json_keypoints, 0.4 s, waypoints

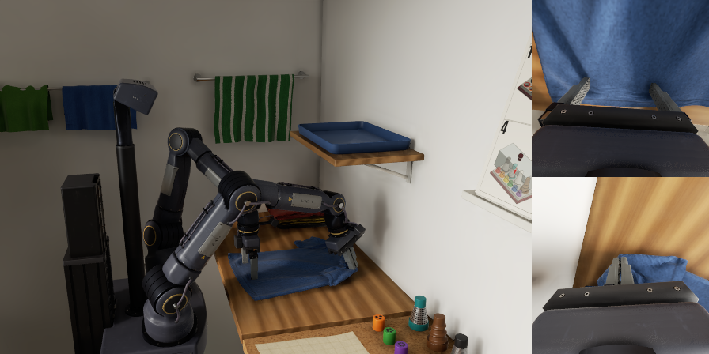R 629 -139 48, 35 1 -94, -82 -49 -31, 2. L 326 -14 14, 1 0 -100, 5 -100 0, 109. Base. Camera 62 -1448 729, 21 94 -27, 98 -22 -1
{"right": {"points": [586.6, -139.7, 159.9, 638.1, -133.6, 51.1, 619.8, -144.5, 44.2]}, "left": {"points": [325.3, -13.7, 134.5, 329.3, -78.5, 14.6, 323.1, 50.8, 14.3]}, "base": [0.0, 0.0, 0.000]}

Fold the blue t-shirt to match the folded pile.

{"right": {"points": [579.8, -134.7, 159.3, 635.7, -131.1, 52.7, 616.2, -136.5, 44.5]}, "left": {"points": [316.7, -4.5, 131.9, 318.0, -69.4, 12.0, 316.0, 60.1, 11.9]}, "base": [-0.2, 0.0, 0.000]}
